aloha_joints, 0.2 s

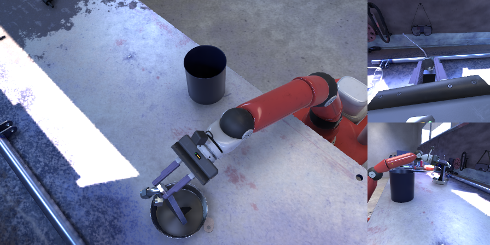R joints 0 21 -9 50 6 31 -16, 757 -63 1063, 98 -10 -19, -5 -97 22, 27. Torso joints 178. Camera 851 208 1823, -28 -41 -87, -73 68 -9
[-0.006, 0.358, -0.163, 0.874, 0.109, 0.536, -0.275, 0.24, 0.178]

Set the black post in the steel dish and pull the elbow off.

[0.020, 0.382, -0.152, 0.788, 0.151, 0.577, -0.241, 0.00, 0.178]
